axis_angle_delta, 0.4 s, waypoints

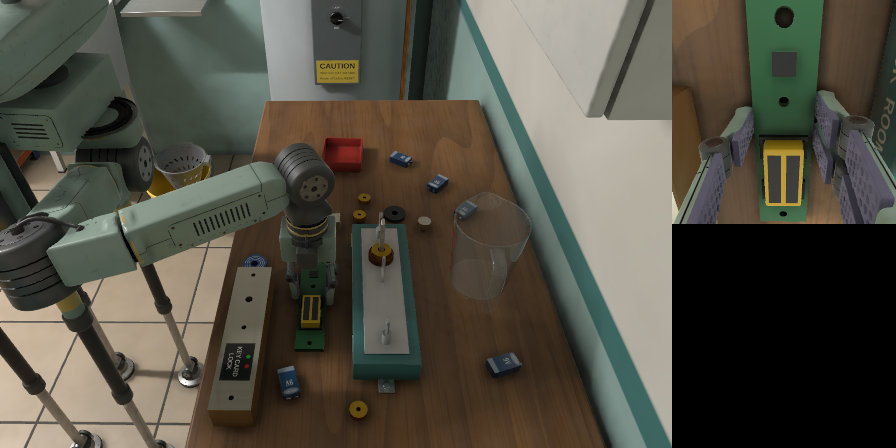R 621 -180 20, 0 0 -100, 100 9 0, 45. Base. Camera 730 -742 702, -9 73 -68, 99 10 -2

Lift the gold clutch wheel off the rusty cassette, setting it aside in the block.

gripper: 6.0
